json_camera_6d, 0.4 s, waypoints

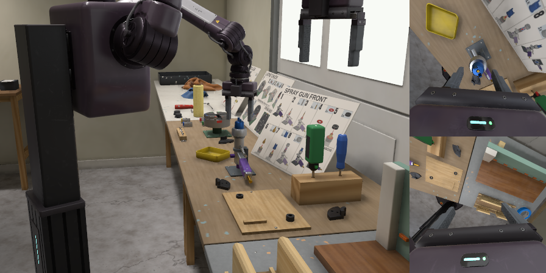R 239 -153 822, 0 97 26, 56 21 -80, 110. L 119 -68 1448, 1 97 26, 91 10 -40, 66. Base. Camera 505, -1 -97 -26
{"right": {"position": [0.239, -0.153, 0.822], "rotation": [0.828, -0.147, 0.541, 0.561, 0.211, -0.801], "gripper": 0.110}, "left": {"position": [0.119, -0.068, 1.448], "rotation": [0.415, -0.236, 0.879, 0.910, 0.099, -0.403], "gripper": 0.066}, "base": [0.000, 0.000, 0.000]}

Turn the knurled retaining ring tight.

{"right": {"position": [0.239, -0.153, 0.822], "rotation": [0.828, -0.148, 0.541, 0.561, 0.211, -0.801], "gripper": 0.110}, "left": {"position": [0.119, -0.134, 1.432], "rotation": [0.414, -0.235, 0.879, 0.910, 0.101, -0.402], "gripper": 0.066}, "base": [0.000, 0.000, 0.000]}
